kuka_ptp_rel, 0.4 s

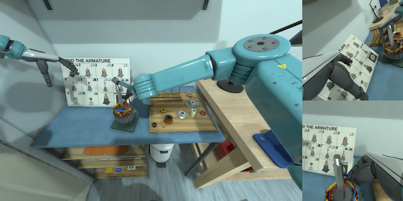R joints 116 19 -111 105 46 -60 142, 586 22 973, 24 56 -80, 92 -40 -1, 0, tips 15 38 124, 16 53 126, 6 45 63. L joints 104 34 -63 39 101 -84 -38, 666 290 1067, -5 -14 -99, -68 73 -7, 96, tips 15 12 123, 21 -106 124, 4 -106 125. Torso joints 239. Base. Head -12 42. Camera 178 -17 1300, 73 -15 -67, -21 -98 0

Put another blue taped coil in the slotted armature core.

R: PTP_REL {A1 -2.51, A2 -0.53, A3 -1.13, A4 -0.67, A5 -3.10, A6 0.47, A7 1.65}
L: PTP_REL {A1 -0.43, A2 -0.17, A3 -0.04, A4 -0.38, A5 0.02, A6 0.25, A7 -0.38}
SET_torso({t1 3.0})
